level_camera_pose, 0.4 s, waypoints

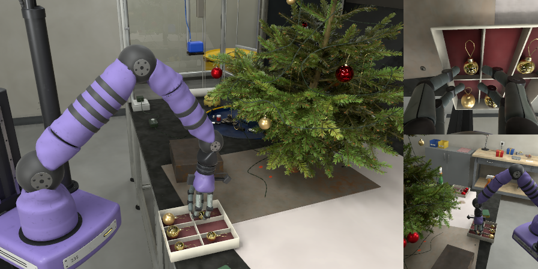R -14 727 1020, -17 99 -4, 27 0 -96, 40, tips 18 -28 147, 18 28 146, -18 21 145, -18 -20 145. Camera 767, 0 40 91, 100 0 0
R497682505483599496527500404040t500500500i500500500m500500500r500500500

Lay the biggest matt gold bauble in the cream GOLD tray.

R496675505487599496529500404049t500495500i500504500m500511502r500488502
